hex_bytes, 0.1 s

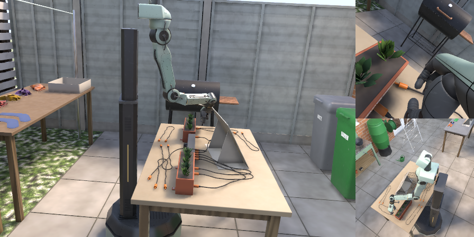R 237 735 2285, -8 99 -6, -4 6 100, 12, tips 22 34 129, 23 78 131, 8 52 89, -13 49 79. Base. Camera 803, 1 30 96, 100 -5 0

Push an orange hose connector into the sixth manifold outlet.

7A98AB8227E87F16DFE4C800800800800800800800800800800800800800800800
